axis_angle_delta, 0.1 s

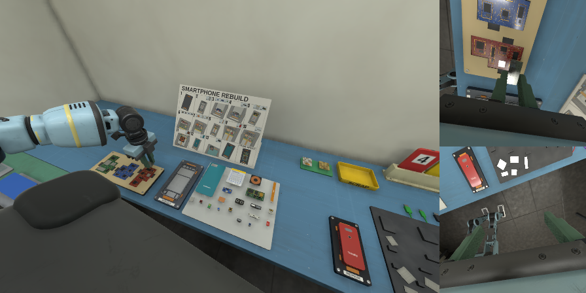R 335 -384 1142, 0 0 -100, 0 -100 0, 110. L 396 499 888, 0 0 -100, 99 11 0, 19. Base. Head 29 43. Camera 154 40 1380, 64 35 -68, 48 -88 0

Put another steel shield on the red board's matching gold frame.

right position: 0.0 0.0 0.0
left position: 0.0 0.0 0.0; rotation: 0.76 0.64 -0.07 0.1; gripper: 1.6
base: 0.0 0.7 0.5
